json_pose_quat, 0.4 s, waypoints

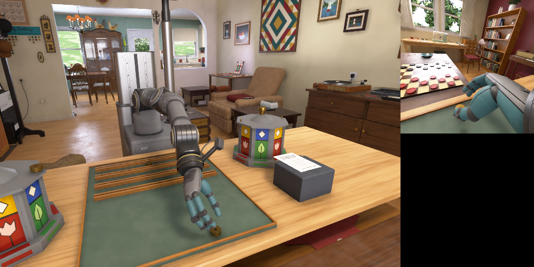R 802 -9 51, 51 36 -78, 67 -73 10, 36, tips 13 15 105, 20 63 105, 5 63 105. Base. Camera 1179 -197 381, -87 37 -32, 40 92 -2
{"arm": {"position": [0.802, -0.009, 0.051], "rotation": [0.073, -0.873, -0.359, -0.321], "gripper": 0.036, "thumb": [0.013, 0.015, 0.105], "index": [0.020, 0.063, 0.105], "middle": [0.005, 0.063, 0.105]}, "base": [0.000, 0.000, 0.000]}

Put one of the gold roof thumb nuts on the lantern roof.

{"arm": {"position": [0.803, -0.009, 0.046], "thumb": [0.013, 0.014, 0.105]}}
